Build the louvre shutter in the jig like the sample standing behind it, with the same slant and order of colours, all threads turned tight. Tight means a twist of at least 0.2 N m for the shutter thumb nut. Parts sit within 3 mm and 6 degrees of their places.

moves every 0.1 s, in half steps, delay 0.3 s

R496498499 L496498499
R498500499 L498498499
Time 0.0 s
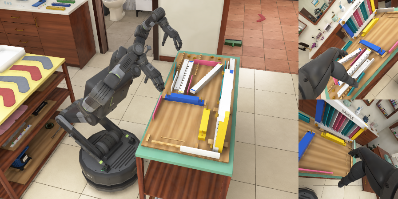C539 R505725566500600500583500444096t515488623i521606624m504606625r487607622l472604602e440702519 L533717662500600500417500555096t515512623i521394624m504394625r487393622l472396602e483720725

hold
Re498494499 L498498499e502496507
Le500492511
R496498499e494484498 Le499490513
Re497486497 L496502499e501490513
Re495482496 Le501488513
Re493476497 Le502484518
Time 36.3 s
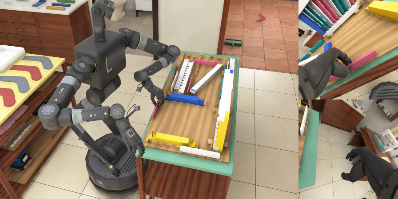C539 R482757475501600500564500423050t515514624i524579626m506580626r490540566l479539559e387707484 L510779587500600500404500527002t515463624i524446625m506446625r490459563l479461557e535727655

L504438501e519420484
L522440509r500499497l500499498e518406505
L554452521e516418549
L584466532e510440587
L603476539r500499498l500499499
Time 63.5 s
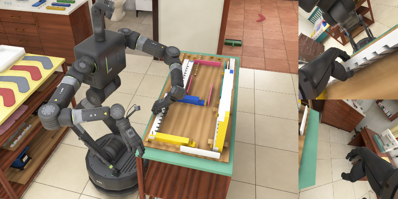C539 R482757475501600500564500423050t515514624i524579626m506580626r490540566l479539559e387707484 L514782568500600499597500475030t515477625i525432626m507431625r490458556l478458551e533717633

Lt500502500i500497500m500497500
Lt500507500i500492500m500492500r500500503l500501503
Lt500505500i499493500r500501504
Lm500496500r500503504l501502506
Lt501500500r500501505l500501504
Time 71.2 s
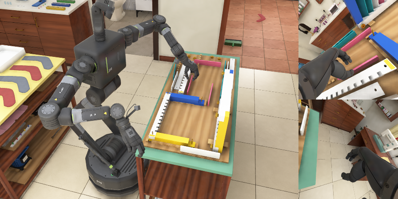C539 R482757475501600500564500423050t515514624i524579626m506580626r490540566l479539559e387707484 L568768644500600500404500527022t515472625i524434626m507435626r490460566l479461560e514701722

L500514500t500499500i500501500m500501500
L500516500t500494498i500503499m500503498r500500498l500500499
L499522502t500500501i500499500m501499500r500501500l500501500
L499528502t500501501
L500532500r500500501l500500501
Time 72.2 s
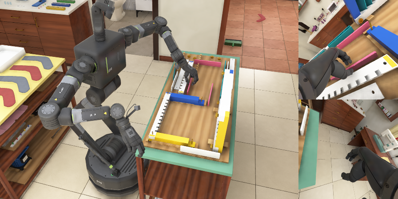C539 R482757475501600500564500423050t515514624i524579626m506580626r490540566l479539559e387707484 L568779644500600500404500527017t515469624i524437625m507437625r490460566l478461560e516704720

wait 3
Lt500494500i500504500m500505500
hold
Lt500494500i500504500m500505500
Lt500495500i500504500m500505500
Lt500495500i500504500m500505500
Lt500497500i500504500m500503500
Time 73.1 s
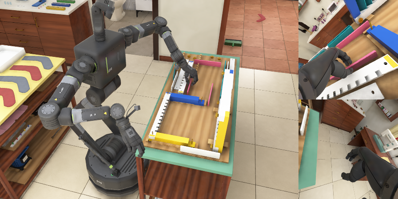C539 R482757475501600500564500423050t515514624i524579626m506580626r490540566l479539559e387707484 L568779644500600500404500527010t515465625i524440625m507440625r490460566l478461560e516704720

Lt500498499i500501500
Lt500492497i499502499m499504498l500500499
Lt501486495i499505498m499506497r500500497l501500497
Lt502482493i499507497m499508496
L500490500t502483494r500500497l501499497
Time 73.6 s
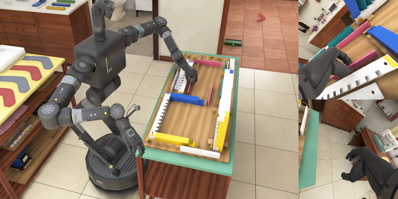C539 R482757475501600500564500423050t515514624i524579626m506580626r490540566l479539559e387707484 L568779644500600500404500527004t515463625i524444626m507444626r490460566l478461560e516704720

L500472500r500500497l501500497
L500454500m499508496r500500497l500500498
L498446499r500500497l500500498
L498442499
L503440499r500499497l500499498
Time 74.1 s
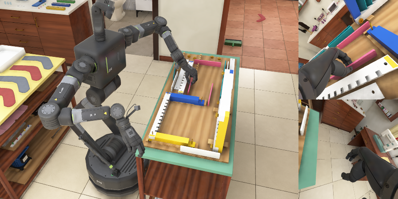C539 R482757475501600500564500423050t515514624i524579626m506580626r490540566l479539559e387707484 L568777644500600500404500527002t515461624i524444625m506444626r490460562l479460556e515703720

L517444494
L545450487
L570464479i498507497r499499499l500499498
L584484476e542494458
L577502478
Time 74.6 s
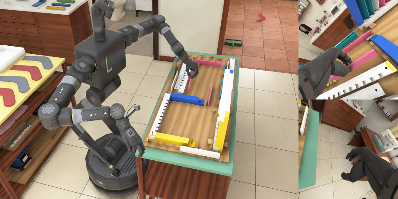C539 R482757475501600500564500423050t515514624i524579626m506580626r490540566l479539559e387707484 L569763643500600500404500527002t515461624i524444625m506444625r491459558l479460553e514701722

L558510483t501484494r500499499
L531512492
L511506498
hold
hold
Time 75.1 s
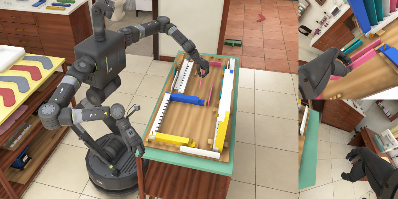C539 R482757475500600500564500423050t515514624i524579626m506580626r490540566l479539559e387707484 L587760638500600500404500527002t515461624i524444625m506444625r490458557l478459551e523700713

hold
hold
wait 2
L498514499499500497500
L498532499500502496500
L497550501500502494500
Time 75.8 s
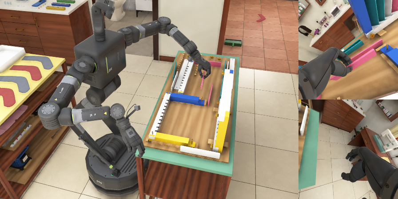C539 R482757475501600500564500423050t515514624i524579626m506580626r490540566l479539559e387707484 L588761638500600500404500527002t515461624i524444625m506444625r490458556l478459551e523701712

L497560501499504491500
L497558501498504493500
L497552501500502494500
L500536500500500496500
L498524499
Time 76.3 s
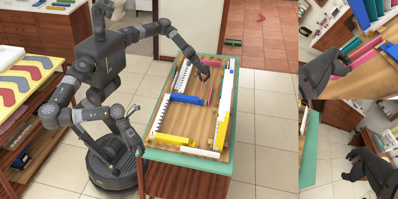C539 R482757475501600500564500423050t515514624i524579626m506580626r490540566l479539559e387707484 L588770638504600499404504528002t515461624i523444625m506444625r490458556l478459551e523704712

L498510499
hold
hold
hold
hold
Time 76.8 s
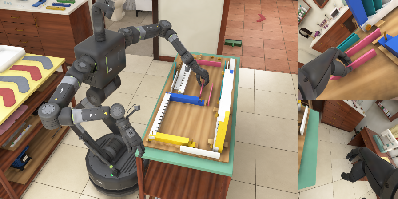C539 R482757475501600500564500423050t515514624i524579626m506580626r490540566l479539559e387707484 L588779638507600499405507529002t515461624i523444625m506444625r490458556l478459551e523707711

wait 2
Lt500492498i499504499m500504498
Lt499500500i500501500m500501500
Lt500501500i500499500m500499500
Lt500501500i500498500m500498500
Lt500501500i500497500m500497500
Lt500502500i500497500m500497500
Lt500506500i500495500m500496500r500500503l500500502
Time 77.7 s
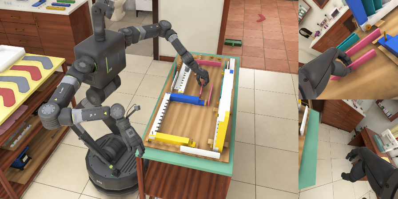C539 R482757475501600500564500423050t515514624i524579626m506580626r490540566l479539559e387707484 L588779638507600499405507529005t515463625i524443625m506443626r490458556l478459551e523707711

Li500497500r500501504l500501503
Li500499500r500503505l501502506
Lr500501505l500501504
L500488500r500500504
L500470500r500499503l500500502
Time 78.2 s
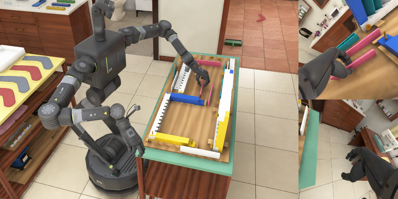C539 R482757475501600500564500423050t515514624i524579626m506580626r490540566l479539559e387707484 L588779638507600499405507529015t515468625i524437625m506438626r490459559l478459553e523707711

L499448502500502500500r500500502
L499434504499506502500r500500502
L496442509500514504500l500500501
L494464517503524510500r500500501l500500501
L493486519503526510500
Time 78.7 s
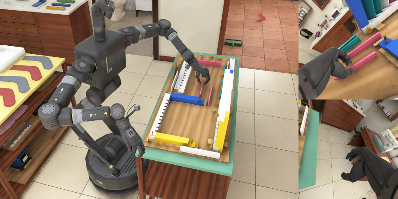C539 R482757475500600500564500423050t515514624i524579626m506580626r490540566l479539559e387707484 L588772638507600499405507530016t515469625i523438625m506438626r490460565l478460558e523705712

L496496516502522507500l501500501
L496500509500514504500
hold
L497500501500502500500
L500498500
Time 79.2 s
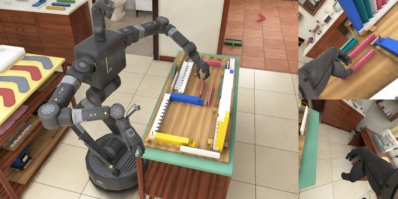C539 R482757475501600500564500423050t515514624i524579626m506580626r490540566l479539559e387707484 L587766642501600500411501546016t515469625i523438625m506438626r490460566l479461559e520702716

hold
B500500501
B497496511
B492488528
B488481546
R491498496500500500500 B486477555
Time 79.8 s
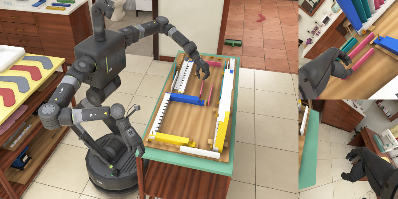C539 R482757475500600500564500423050t515514624i524579626m506580626r490540566l479539559e387707484 L586766642500600500412500548016t515469625i523438625m506438626r490460566l479461559e519702716

B485476557
B487480548
B491487532
hold
hold
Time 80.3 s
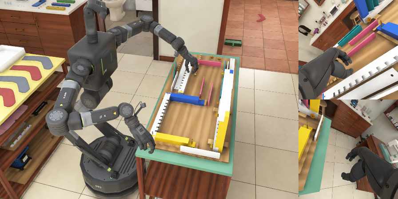C539 R495757480500600500577500436050t515514624i524579626m506580626r490540566l479539559e398707473 L568766663501600500405501531016t515469625i523438625m506438626r490460566l479461559e492702724

L505504504
hold
hold
hold
hold
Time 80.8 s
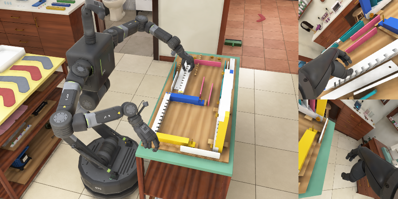C539 R498757482500600500579500439050t515514624i524579626m506580626r490540566l479539559e403707470 L564767668500600500404500528016t515469625i523438625m506438626r490460566l479461559e482702725

hold
hold
L500504500t500502500i500497501m500497500
L500508500t500508500i500491501m500491500
L497510501t500513500i500486500m500486500
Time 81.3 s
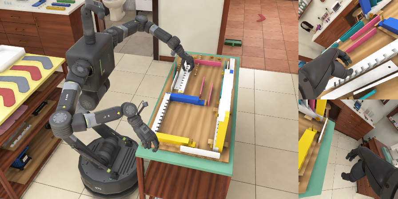C539 R498757482500600500579500439050t515514624i524579626m506580626r490540566l479539559e403707470 L564766667500600500404500528016t515469625i523438625m506438626r490460566l479461559e483702725

L497510501t500515500i500485500m500485500
L497510501
L500510500i500495500
L500510500
L500510500
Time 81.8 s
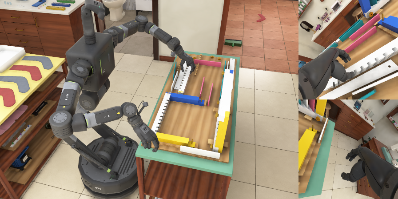C539 R498757482500600500579500439050t515514624i524579626m506580626r490540566l479539559e403707470 L564769667500600500404500528045t515483625i524423626m506422626r490460566l479461559e483702725

L499510502
L499510502
L497512501
L498512499500502500500
L498514499
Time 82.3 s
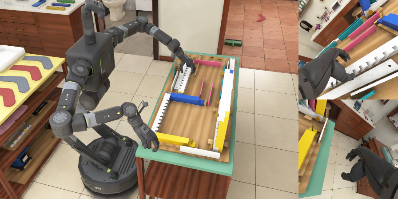C539 R498757482500600500579500439050t515514624i524579626m506580626r490540566l479539559e403707470 L564772667500600500404500528051t514486625i524420626m506420626r490460566l479461559e483703725

L500518500
L499524502
L500528500
L500530500
L498528499
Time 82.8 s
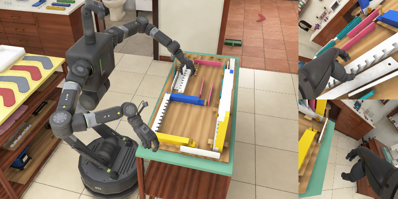C539 R498757482500600500579500439050t515514624i524579626m506580626r490540566l479539559e403707470 L564776667500600500404500529051t514486625i524420626m506420626r490460566l479461559e483704724

L498518499
hold
hold
hold
hold
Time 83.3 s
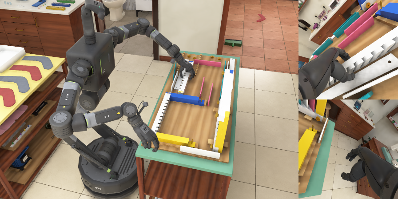C539 R498757482500600500579500439050t515514624i524579626m506580626r490540566l479539559e403707470 L564782667500600500404500529051t514486625i524420626m506420626r490460566l479461559e485707723

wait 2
Lt501492500i500506500m500506500
Lt501487500i500512500m500512500
Lt500487500i500512500m500513500
Lt500495499i500503499m500503499
Lt501486496i499505498m500504497r500500498l500500498
Lt502474491i499510497m500510495r500500497
L500486500t503469489i498514496m500514495l500500497
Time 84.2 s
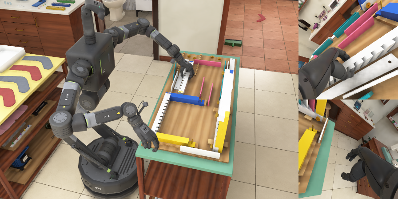C539 R498757482500600500579500439050t515514624i524579626m506580626r490540566l479539559e403707470 L564782667500600500404500529033t515478625i524429626m506429626r490460566l479461559e485707723

L500468500t503470489i498515496r500500497
L500448500t503469488i498518495m499517494r500500497l501499498
L498438499r500500497l501499498
L498434499r500500497l500499498
L500434496
L501440475t502471490i499517496m500515495r500499497l500500498
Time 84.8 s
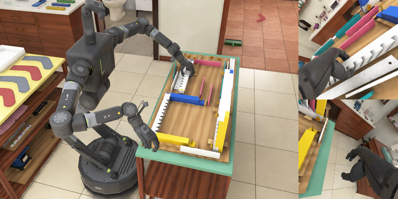C539 R498757482500600500579500439050t515514624i524579626m506580626r490540566l479539559e403707470 L564778668500600500404500528030t516474624i523429625m506429625r490460562l479460556e484705724

L501452441e529488479
L503464407t502473490i499515496l500499498
L505476391502500501500t502474491i498514496m499514495r499499498l500499498
L503482384t502476493i498513497m499513496
L504484382t502477493i498512497m499512496r499499499
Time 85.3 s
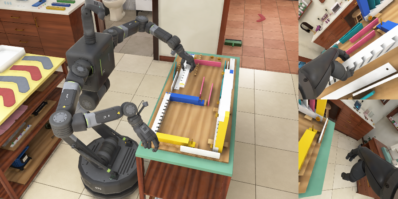C539 R498757482500600500579500439050t515514624i524579626m506580626r490540566l479539559e403707470 L564763663500600500404500529030t515474624i524429625m506429625r490459558l479459553e485702724

L503484384r500498499e563502425
L503486384501500498500m500511496e561498418
L503488384r500499500e557498412
L502492381t503475492i499513497m500512496e553502405
L502492383e546504402
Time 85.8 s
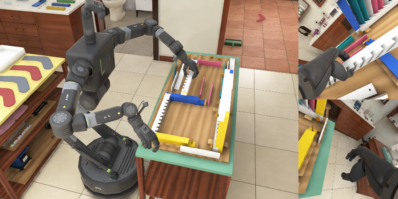C539 R498757481500600500579500439050t515514624i524579626m506580626r490540566l479539559e403707470 L565759634500600501404500528030t515475624i523429625m506429625r490458556l478458551e500703708

L502494383501498498500e542504396
L503496384e534504393
L503500384e527506388
L503502384e520504386
L503504386e512506385
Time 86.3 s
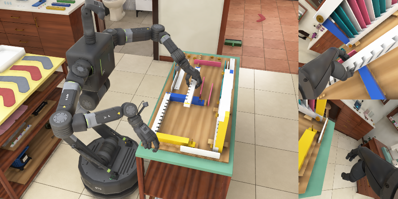C539 R498757481500600500579500439050t515514624i524579626m506580626r490540566l479539559e403706470 L566758605500600501404500528030t515475624i524429625m506429625r490457556l478458551e513703685

L503504386e503506384
L503504386501500498500e494506376
L503508390e485508377
L504512394e474510377
L502518422e474512405
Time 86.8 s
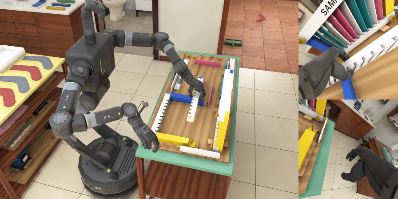C539 R498757481500600500579500439050t515514624i524579626m506580626r490540566l479539559e403707470 L568760575501600502404500528030t515475624i524429625m506429625r490457556l478458551e517705656

L500526455
L501526487
L499514502
L500500504
hold
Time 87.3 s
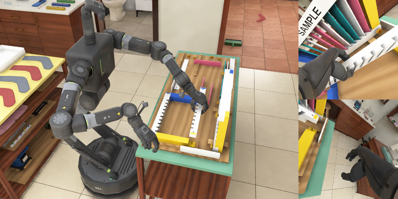C539 R498757481500600500579500439050t515514624i524579626m506580626r490540566l479539559e403707470 L568764552501600503404500527030t516475624i524429625m506429625r490457556l478458551e512707631

hold
hold
hold
hold
hold
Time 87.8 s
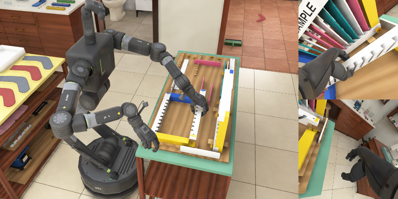C539 R498757481500600500579500439050t515514624i524579626m506580626r490540566l479539559e403707470 L569767552501600502404501527030t515475624i524429625m506429625r490457556l478458551e511709630

L499494504
L498494506
hold
L498494506
hold
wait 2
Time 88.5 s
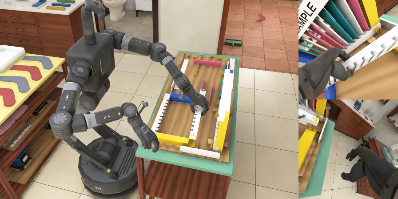C539 R498757481500600500579500439050t515514624i524579626m506580626r490540566l479539559e403707470 L569767552501600502404501527030t515475624i524429625m506429625r490457556l478458551e512709631

L497502501
L496510500501500498500
L496514500
L496512500501500498500
hold
L497500503
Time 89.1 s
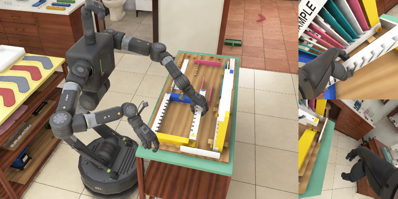C539 R498757481500600500579500439050t515514624i524579626m506580626r490540566l479539559e403707470 L568768553502600503404501528030t515475624i524429625m506429625r490457556l478458551e512709631

hold
hold
hold
hold
hold
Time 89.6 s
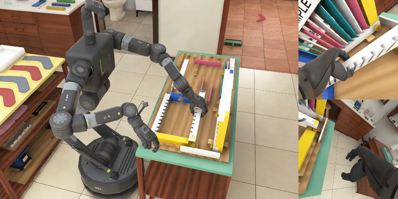C539 R498757481500600500579500439050t515514624i524579626m506580626r490540566l479539559e403707470 L568770552502600503404501527030t516475624i524429625m506429625r490457556l478458551e511710631

L499498504
L499502504502500501500
L499504504
L499502502
L497500501
hold
L495498502
L497500503
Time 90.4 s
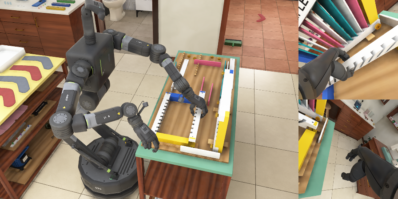C539 R498757481500600500579500439050t515514624i524579626m506580626r490540566l479539559e403707470 L568771553502600504404501527030t515475624i524429625m506429625r490457556l478458551e511711630

L499502504
L501504503498500499500
L499506502
L499508502
L499504504
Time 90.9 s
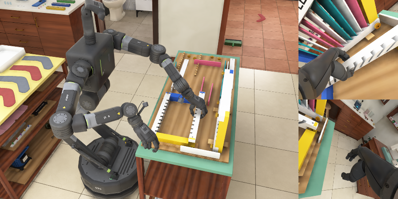C539 R498757481500600500579500439050t515514624i524579626m506580626r490540566l479539559e403707470 L568772553502600504404501527030t515475624i524429625m506429625r490457556l478458551e511712630

hold
hold
hold
L499496502
hold
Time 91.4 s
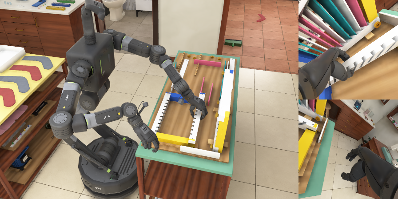C539 R498757481500600500579500439050t515514624i524579626m506580626r490540566l479539559e403707470 L568774553502600503404501528030t516475624i524429625m506429625r490457556l478458551e511713630

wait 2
L497504503496502500500t503470489i498516495m499515494
L497514503t503468488i498517495m499516494
L499516504496500500500t503467488i498518495m499517494
L499510502
L499504502
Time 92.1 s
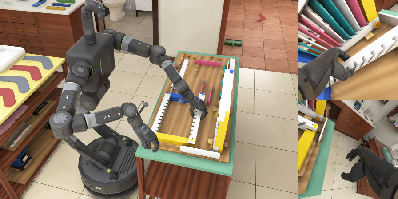C539 R498757481500600500579500439050t515514624i524579626m506580626r490540566l479539559e403707470 L568775553502600502404501528030t515475624i523430625m506430625r490457556l478458551e511713630

hold
hold
hold
hold
hold
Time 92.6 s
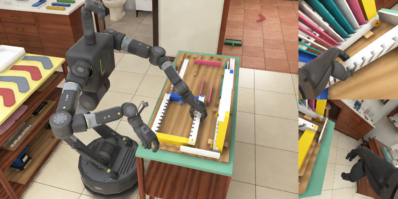C539 R498757481500600500579500439050t515514624i524579626m506580626r490540566l479539559e403707470 L568778552502600501404501528030t515475624i523430625m505430625r490457556l478458551e510715631

hold
L499506504
L499516504
L497520503499500502500
L497514501
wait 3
